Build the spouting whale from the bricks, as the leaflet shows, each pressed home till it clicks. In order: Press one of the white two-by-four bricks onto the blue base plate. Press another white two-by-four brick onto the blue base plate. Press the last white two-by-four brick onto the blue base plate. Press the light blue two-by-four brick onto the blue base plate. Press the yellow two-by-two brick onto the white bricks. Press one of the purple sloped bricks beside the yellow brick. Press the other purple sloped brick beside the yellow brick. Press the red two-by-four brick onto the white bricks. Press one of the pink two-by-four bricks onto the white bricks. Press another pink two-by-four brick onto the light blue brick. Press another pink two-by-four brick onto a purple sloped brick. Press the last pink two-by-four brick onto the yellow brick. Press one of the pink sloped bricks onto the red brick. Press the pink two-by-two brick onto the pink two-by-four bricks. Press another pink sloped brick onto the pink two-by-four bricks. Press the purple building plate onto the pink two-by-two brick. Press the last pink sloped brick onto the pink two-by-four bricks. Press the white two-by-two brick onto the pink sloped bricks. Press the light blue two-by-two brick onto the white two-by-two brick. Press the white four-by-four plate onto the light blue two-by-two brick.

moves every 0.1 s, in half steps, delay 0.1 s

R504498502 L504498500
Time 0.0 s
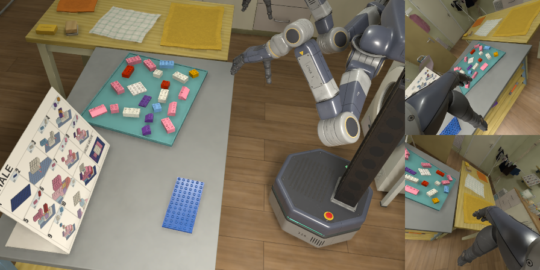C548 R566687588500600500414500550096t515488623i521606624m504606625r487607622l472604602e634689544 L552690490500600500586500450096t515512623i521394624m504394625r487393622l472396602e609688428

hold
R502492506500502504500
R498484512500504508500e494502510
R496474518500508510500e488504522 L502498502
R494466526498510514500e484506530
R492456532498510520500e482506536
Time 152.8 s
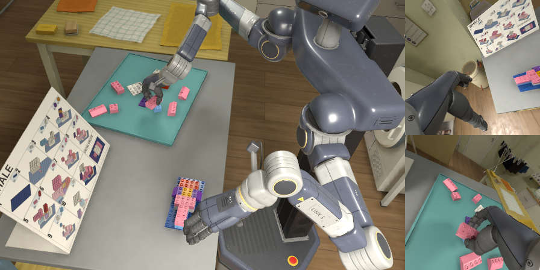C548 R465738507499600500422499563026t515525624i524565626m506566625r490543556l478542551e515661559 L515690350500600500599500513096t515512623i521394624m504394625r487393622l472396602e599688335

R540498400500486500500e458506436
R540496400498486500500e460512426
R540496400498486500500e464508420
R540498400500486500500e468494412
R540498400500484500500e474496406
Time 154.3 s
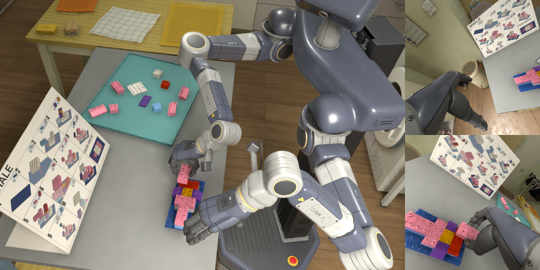C548 R498736419500600500403500525026t515525624i524565626m506566625r490543556l478542551e502667487 L515690350500600500599500513096t515512623i521394624m504394625r487393622l472396602e599688335

R526506436500490502500e528514442
R516512458498494500500e520510462
R510516480498496500500e510512482
R506514494e504510494
R502510500
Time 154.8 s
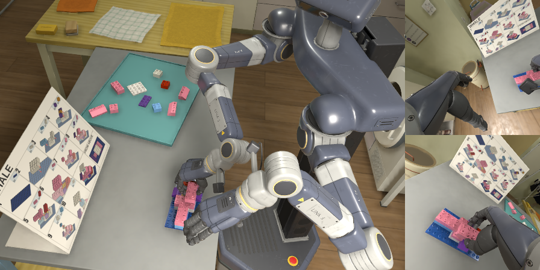C548 R503740405500600500402500518026t515525624i524565626m506566625r490543556l478542551e508670474 L515690350500600500599500513096t515512623i521394624m504394625r487393622l472396602e598688335

hold
hold
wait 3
R502498504
hold
R502498504
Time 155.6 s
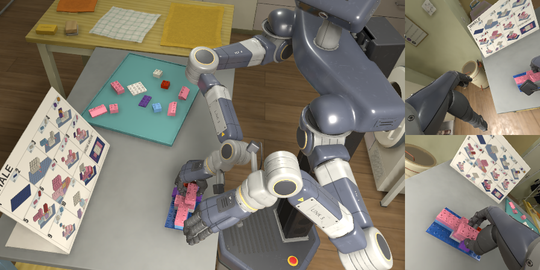C548 R503741406500600500402500519026t515525624i524565626m506566625r490543556l478542551e508670473 L515690350500600500599500513096t515512623i521394624m504394625r487393622l472396602e598688335

hold
hold
hold
R502500502
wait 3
R500502502500502500500
R498504502498506500500
R500506502
R502506502
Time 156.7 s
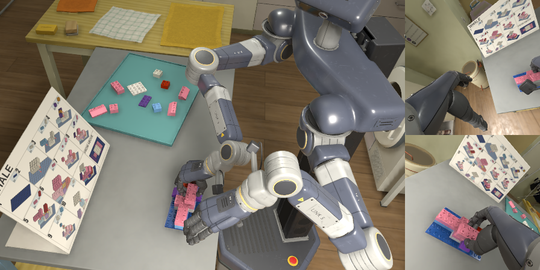C548 R502741406500600500402500521026t515525624i524565626m506566625r490543556l478542551e508671473 L515690350500600500599500513096t515512623i521394624m504394625r487393622l472396602e598688335

R502506502
R502504502
R502502502
R502502502
Rt504525492
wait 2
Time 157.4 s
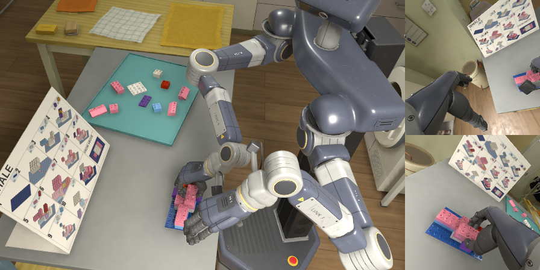C548 R502743406500600499402500521026t515525624i524565626m506566625r490543556l478542551e508672473 L515690350500600500599500513096t515512623i521394624m504394625r487393622l472396602e598688335

R502512502t505532488i497482494m499485493
R502522502t505534487m499484492
R502530502500500498500i497482493m499484493
R502532504
R502534504500500494500t504534487
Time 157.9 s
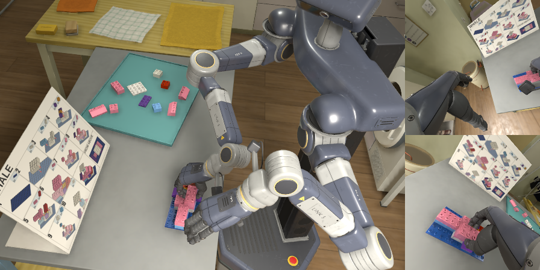C548 R502744405499600498402500521025t515524624i523564625m506565624r490543556l478542551e508673473 L516689350500600500599500513096t515512623i521394624m504394625r487393622l472396602e598688335

R502532504
R502524504
R504514504504500500500
R504508504
R504504504502500502500e504492492
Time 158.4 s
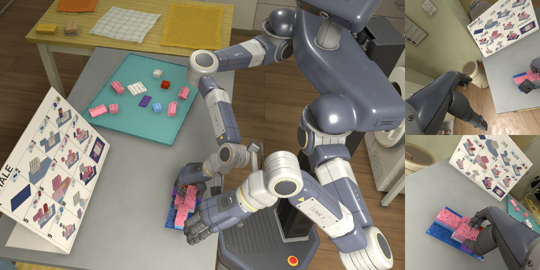C548 R502744405500600499402500521025t514524624i523564625m506565624r490543556l478542551e508674474 L516690350500600500599500513096t515512623i521394624m504394625r487393622l472396602e598688335

R504504504e504494494
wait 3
R502502504t502518495i499491497m500492497
R502500504t500501500i500499500m500499500
R502498504t500499500i500501500m500501500
R502494504t500498500i500503500m500503500
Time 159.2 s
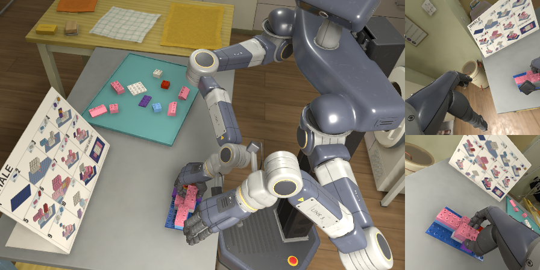C548 R502744406499600499402500521028t515523624i523565625m506566625r490543556l478542551e509672473 L515690350500600500599500513096t515512623i521394624m504394625r487393622l472396602e598688335

R502480502t500497500i500504500m500504500
R500464504t500493500i500509500m500508500r500499502l500499501
R492456518500504500500t500486500i500516500m500516500r500500504l500500503
R482456538500508500500t500482500i500521500m500521500r500499504l500499504
R466472564500510500500r500497505e474476554
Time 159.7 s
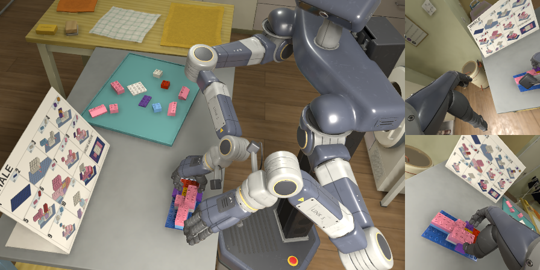C548 R501736408499600499403500523053t514511624i523579625m506580625r490543559l478541553e507669475 L516690350500600500599500513096t515512623i521394624m504394625r487393622l472396602e598688335

R452490586500512500500t501493500m500508500r500497504l501497504e468482574
R446498594500514500500r500499505l501498503e470490580
R446502594500514500500i501501500l501499503e476494580
R448504594500514500500r500500502e482492580
R448504594500514500500r500500501l500500501
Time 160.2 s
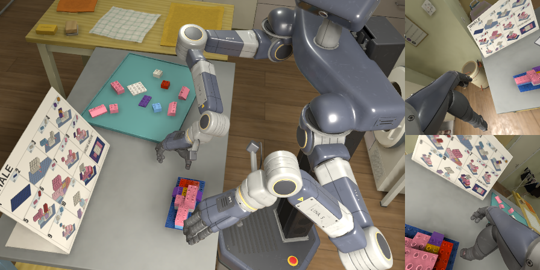C548 R487734432499600499406500535075t515501624i524591625m506591625r490540565l479539558e500665495 L515690350500600500599500513096t515512623i521394624m504394625r487393622l472396602e599688335

R446502594502514500500l500500501
R446504596502516500500e498494578
R448504596500516500500e502494578
R446502594500514500500e506496576
R446504594500514500500e510494572
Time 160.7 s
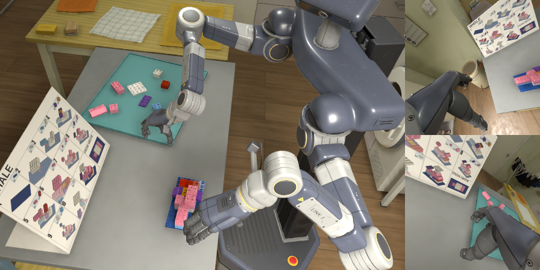C548 R473735455500600500412500547075t515501624i524592625m506591625r490540566l478539560e498663518 L515690350500600500599500513096t515512623i521394624m504394625r487393622l472396602e599688335

R446504596500514500500e514498568
R446502594500514500500e518494566
R446502594500514500500e518498556
R448502596500514500500e520500554
R448504596500514500500e520502550
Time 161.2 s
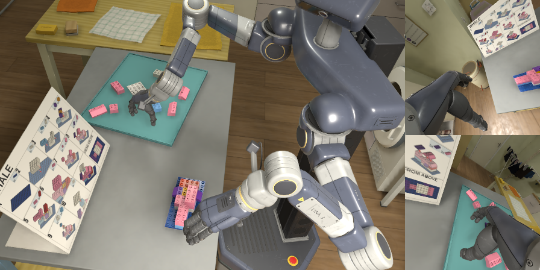C548 R457736484500600499420501559075t515501624i524592625m506591625r490540566l478539560e503662538 L515690350500600500599500513096t515512623i521394624m504394625r487393622l472396602e599688335

R448504594500514502500e518502540
R446504594502514502500
R446504594502514500500
R448502594500514500500e512508524
R448502594500514502500e512508522
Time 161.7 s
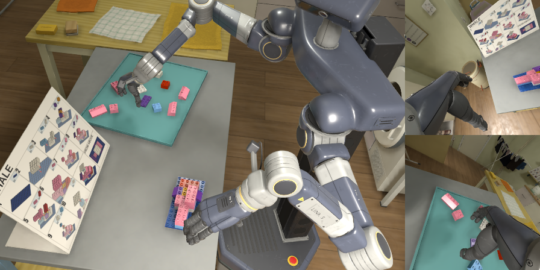C548 R441738510501600500428500570075t515501624i524592625m506591625r490540566l478539560e508663549 L515690350500600500599500513096t515512623i521394624m504394625r487393622l472396602e599688335

R448502594500514502500e508514516
R448504592500514500500e504516508
R450504588500514500500e498518500
R458508574500510502500e496514496
R470512556500508502500
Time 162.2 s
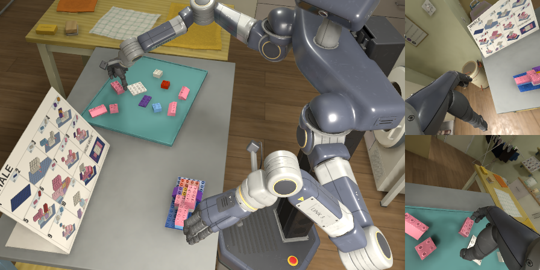C548 R427739536501600500438501579075t515501624i524592625m506591625r490540566l478539560e510667553 L515689350500600500599500513096t515512623i521394624m504394625r487393622l472396602e599688335

R482516534500506500500
R492520516502504500500
R498516506502502502500
R502508502
hold
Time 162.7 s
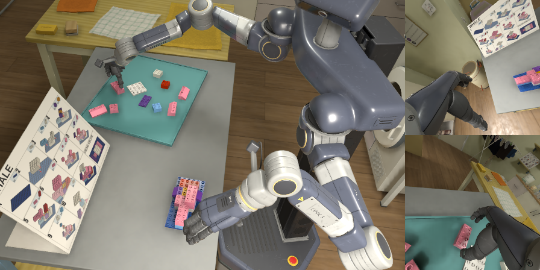C548 R423744542500600500441500581075t515501624i524592625m506591625r490540566l478539560e509671552 L515690350500600500599500513096t515512623i521394624m504394625r487393622l472396602e599688335

hold
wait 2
R502500500
R502500498
hold
hold
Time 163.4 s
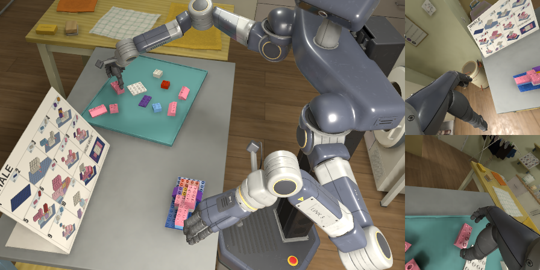C548 R423744542500600500441500581075t515501624i524592625m506591625r490540566l478539560e509671552 L515690350500600500599500513096t515512623i521394624m504394625r487393622l472396602e599688335

hold
R502512500
R504528500
R504534502
R502530502
R502520500
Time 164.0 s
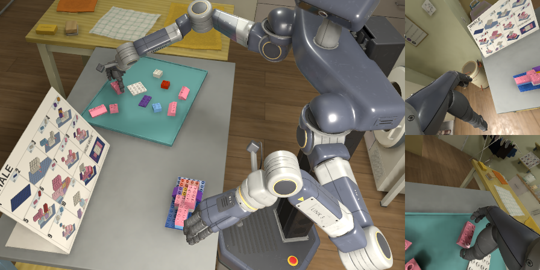C548 R423749542500600500441500581075t515501624i524592625m506591625r490540566l478539560e509674551 L515690350500600500599500513096t515512623i521394624m504394625r487393622l472396602e599688335

R502510500
hold
hold
hold
R502498502t500506500i500495500m500495500
hold
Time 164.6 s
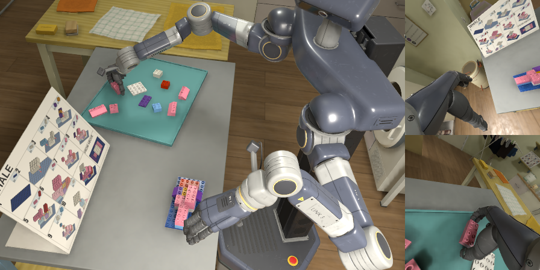C548 R423752542500600500441500581075t515501624i524591625m506591625r490540566l478539560e508676551 L515690350500600500599500513096t515512623i521394624m504394625r487393622l472396602e599688335

R504498502t500506500i500495500m500495500
Rt500506500i500495500m500495500
Rt500505500i500495500m500495500
Rt499500500i500495500m500495500
Rt500510500i499496500m500497500r500500499l501500499
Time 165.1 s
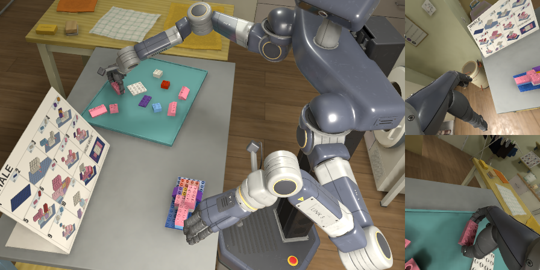C548 R424752542500600500441500581061t515508624i524584625m506584625r490540566l478539560e509676551 L515690350500600500599500513096t515512623i521394624m504394625r487393622l472396602e599688335

Rt501521498i499492500m500493499r500500497l501500497
Rt502530496i499489499m500490498
Ri499488499m500488498r500500497l501500497
R502490500i499485498m500486497r500500497l501501497
R502474500
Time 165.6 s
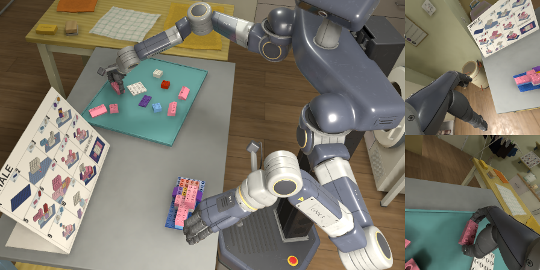C548 R424752542500600500441500581058t515511624i524584625m506584625r490540562l479539556e509676551 L515690350500600500599500513096t515512623i521394624m504394625r487393622l472396602e599688335

R504458496498494500500t502528495r500500497l500500498e502472508
R512448486498486500500i499486499l500500498e510462516
R522452466500476500500r500501497l500500498
R532468444500468500500
R538480432500466500500
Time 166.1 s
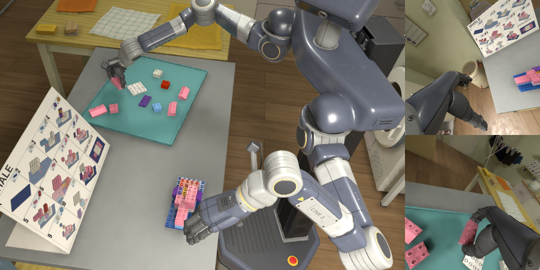C548 R427741536500600500431500572058t515511624i524583625m507583625r490540558l479540553e511668555 L516690350500600500599500513096t515512623i521394624m504394625r487393622l472396602e599688335

R540490428500464500500r500501498l500501499e510484512
R542494426500464500500e506484506
R542494426500464500500e506488506
R542494426498464500500r499502499l500501499e504488502
R542494428498464500500
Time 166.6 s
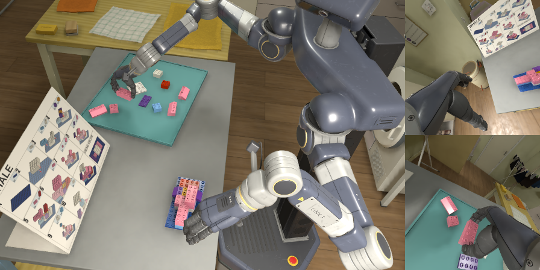C548 R438738515500600500410500544058t515511624i524583625m507583625r490542556l479541551e514664558 L515690350500600500599500513096t515512623i521394624m504394625r487393622l472396602e599688335

R542494428500464500500
R540492428500464500500e496494494
R540494428500464500500e494490490
R542496428500464500500e492494488
R542494428498464498500e490502486
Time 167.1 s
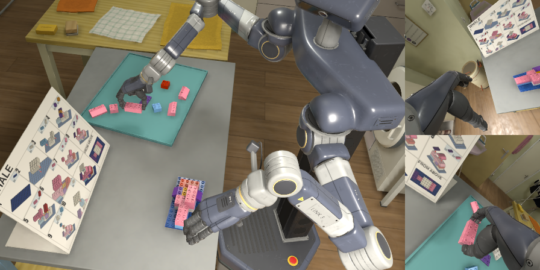C548 R448737495499600500401499511058t515511624i524583625m507583625r490543556l478541551e514661557 L515690350500600500599500513096t515512623i521394624m504394625r487393622l472396602e599688335

R540492428498464498500e490500486
R542494428500464500500e488500484
R542494428500464500500e486500480
R540494428498464500500e484502474
R540494428498464500500e484498472
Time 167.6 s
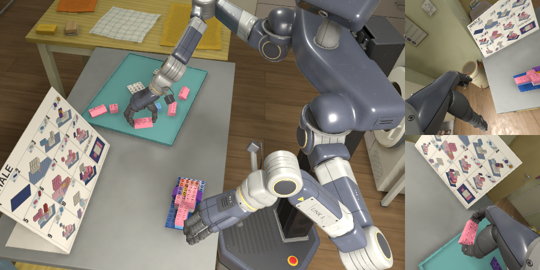C548 R458736476500600500402500479058t515511624i524583625m507583625r490543556l478541551e511661553 L515690350500600500599500513096t515512623i521394624m504394625r487393622l472396602e599688335

R542494428500464500500
R542492428500464500500
R542494428498464500500e482502464
R540494428498464500500
R540494430500464500500
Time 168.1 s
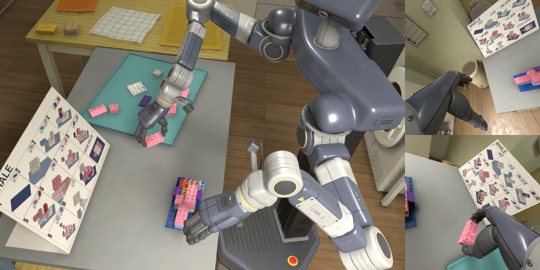C548 R470734453500600500417500444058t515511624i524583625m507583625r490543556l478541551e506661544 L515690350500600500599500513096t515512623i521394624m504394625r487393622l472396602e599688335

R542492428500464500500e482506456
R542494428498464500500e484502454
R542494430498464500500e486504454
R540492430500464500500e486506452
R540492428500464500500e486510446
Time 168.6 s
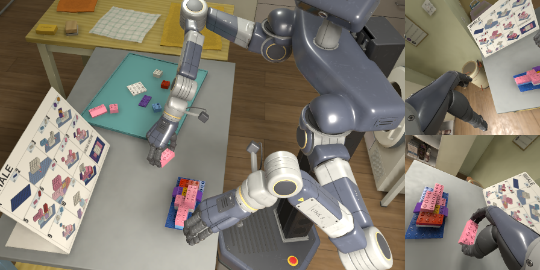C548 R481733433500600500442500419058t515511624i524583625m507583625r490543556l478541551e501662532 L515690350500600500599500513096t515512623i521394624m504394625r487393622l472396602e599688335

R542494428498464500500e488516446
R542496430498464500500e490520444
R538496434498466502500
R534500442500470502500
R528508458500478500500
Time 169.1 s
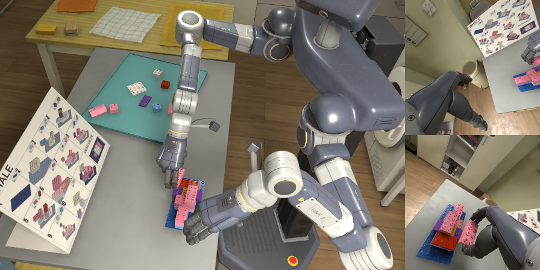C548 R492732412500600500472500404058t515511624i524583625m507583625r490543556l478541551e498665517 L515690350500600500599500513096t515512623i521394624m504394625r487393622l472396602e599688335

R516514476498486500500
R508516490498492500500
R504512498
hold
hold
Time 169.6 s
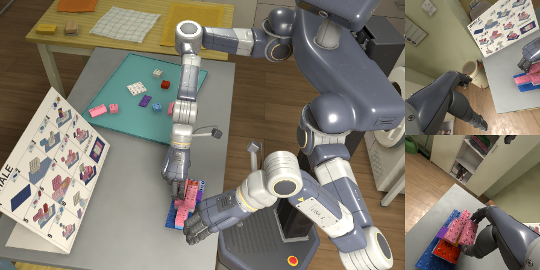C548 R495735407500600499482499402058t515511624i524583625m507583625r490543556l478541551e498671510 L515690350500600500599500513096t515512623i521394624m504394625r487393622l472396602e599688335

hold
Rt503528495
hold
R500498506
hold
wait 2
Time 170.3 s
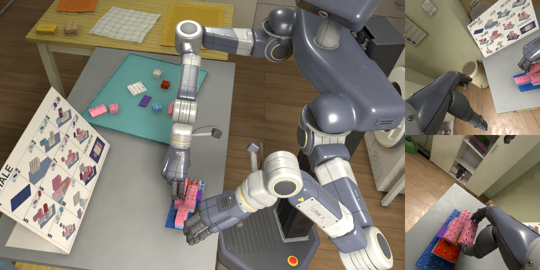C548 R495735407500600499482499402058t517511624i524583625m507583625r490543556l478541551e498671511 L515690350500600500599500513096t515512623i521394624m504394625r487393622l472396602e599688335

hold
R502500502
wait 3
R502512502500496500500
R502524502500494500500e498514496
R504530502e500510494
R506526500t501528495e500512494
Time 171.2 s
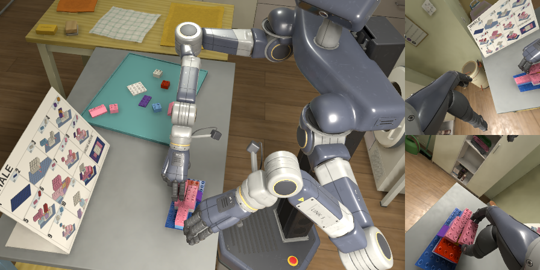C548 R495738407500600499484500401058t517511624i524583625m507583625r490543556l478541551e498673511 L515690350500600500599500513096t515512623i521394624m504394625r487393622l472396602e599688335

R506518502
R502508502
R502504502
hold
hold
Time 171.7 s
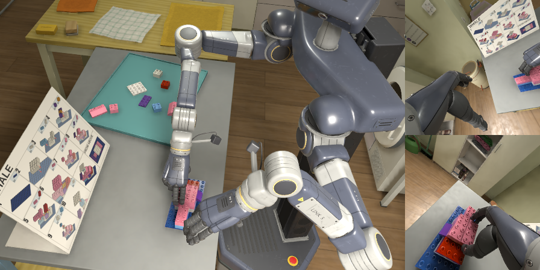C548 R495743407500600499484499401058t516511624i524583625m507583625r490543556l478541551e498675510 L516690350500600500599500513096t515512623i521394624m504394625r487393622l472396602e598688335

hold
hold
R502512502t501535492i499482497m499483496
R502522502502498500500t501537491i499481497m499482496
R502530504
R502534504t502538491
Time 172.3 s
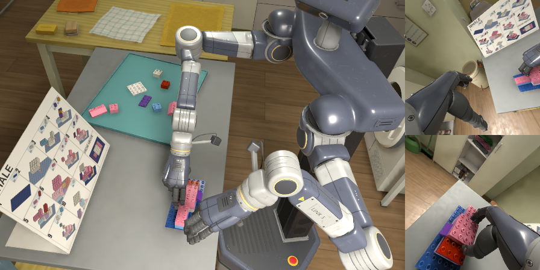C548 R495744407500600499485499401057t516510624i524583625m506582625r490543556l478541551e498675510 L516689350500600500599500513096t515512623i521394624m504394625r487393622l472396602e598688335

R502532504504500500500
R502532504506500498500
R502524506504500498500
R502514506500500500500
R502508506
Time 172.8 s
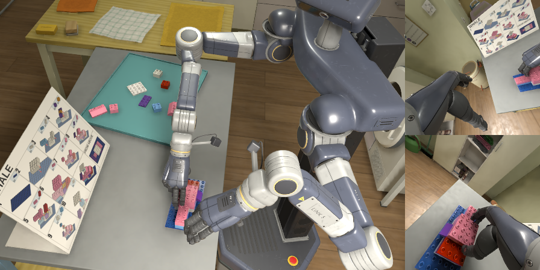C548 R495744407500600500484500401057t516509624i524582625m506581624r490543556l478541551e498676509 L516690350500600500599500513096t515512623i521394624m504394625r487393622l472396602e598688335

R502504506498498500500
R502504506
hold
R502504504
hold
R502504504500500500500t501529496i498486499m500487498
R502502504t500510500i499495500m500495500
R502500504t500499500i500501500m500501500
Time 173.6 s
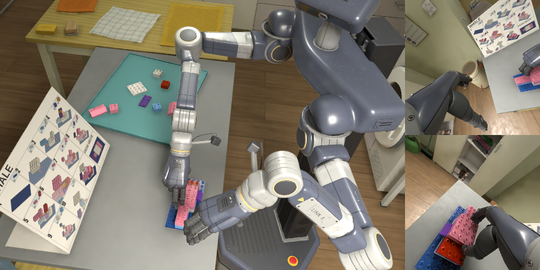C548 R495744407500600499485499401058t516510624i524583625m506582625r490543556l478541551e498676510 L516690350500600500599500513096t515512623i521394624m504394625r487393622l472396602e598688335

R502500504t500498500i501502500m500502500
R502498504t500497500i501503500m500503500e500496500
Rt500496500i500504500m500503500e500494500
R502494502t500492500i500508500m500509500r500498504l500499503
R502480502t500495500i499506500m500506500r500499504
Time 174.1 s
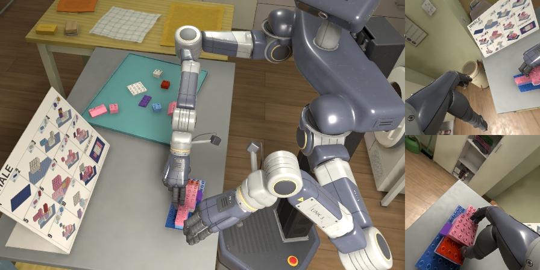C548 R495744407500600499485499401067t516505624i524588625m506587625r490543556l478541551e498675510 L515690350500600500599500513096t515512623i521394624m504394625r487393622l472396602e598688335

R502466504t499498500i499503500r500498507l501498506
R500456518r500500504l501499503
R496456540r500500503e502472538
R492472570500498500500r500500502l500500502e504480568
R490490596r500500502e510496590
